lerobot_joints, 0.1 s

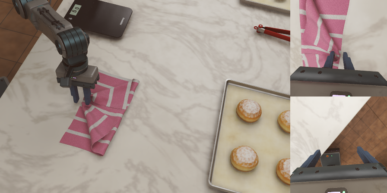R joints 48 0 68 0 -116 0, 725 -240 184, 0 0 -100, 0 -100 0, 110. L joints 11 5 100 2 -102 -46, 550 283 25, 16 5 -99, -71 -69 -15, 26. Torso joints 916. Camera 1259 -33 990, -51 39 -77, 51 86 10
{"right_j1.pos": 47.9, "right_j2.pos": 0.0, "right_j3.pos": 67.9, "right_j4.pos": 0.0, "right_j5.pos": -115.7, "right_j6.pos": 0.0, "right_grip.pos": 100, "left_j1.pos": 11.4, "left_j2.pos": 5.1, "left_j3.pos": 99.9, "left_j4.pos": 2.4, "left_j5.pos": -102.1, "left_j6.pos": -45.9, "left_grip.pos": 24, "t1.pos": 916.5}

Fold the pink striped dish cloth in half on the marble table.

{"right_j1.pos": 47.9, "right_j2.pos": 0.0, "right_j3.pos": 67.9, "right_j4.pos": 0.0, "right_j5.pos": -115.7, "right_j6.pos": 0.0, "right_grip.pos": 100, "left_j1.pos": 12.0, "left_j2.pos": 5.2, "left_j3.pos": 101.3, "left_j4.pos": 2.5, "left_j5.pos": -104.0, "left_j6.pos": -45.8, "left_grip.pos": 24, "t1.pos": 916.5}
